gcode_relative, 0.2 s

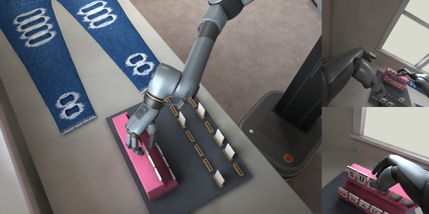R 775 -258 172, 22 34 -91, 95 -27 13, 20, tips 17 29 124, 25 67 125, 6 65 125, -13 41 60. L 528 152 398, 23 -85 -47, -96 -26 0, 96, tips 17 13 122, 29 -106 124, 6 -107 125, -18 -107 121. Camera 950 14 946, -34 -37 -86, -69 72 -4

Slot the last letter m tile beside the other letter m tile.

T1 G91 G1 X-15.3 Y8.2 Z12.3 A0.0 B0.0 C-0.5 S22.6
T1 M100 (thumb) 0.0 0.2 -1.0
T1 M100 (index) -0.5 -1.0 0.0
T1 M100 (ring) 0.2 -0.9 4.7
